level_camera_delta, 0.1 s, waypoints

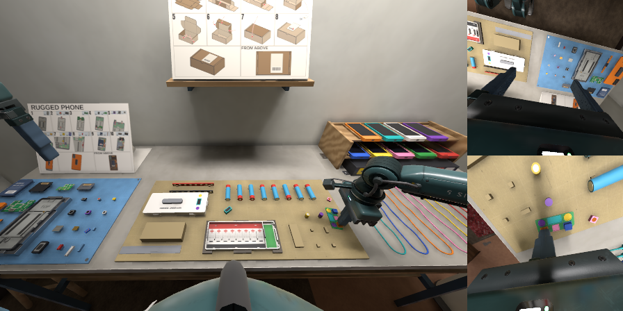R 340 459 258, 0 100 0, 16 0 99, 0. L -402 173 230, 0 100 0, -100 0 0, 110. Base. Head 0 38. Camera 494, 0 61 79, 100 0 0

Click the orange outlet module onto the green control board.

R500514499501501500500 L500500500500500500500 E501500
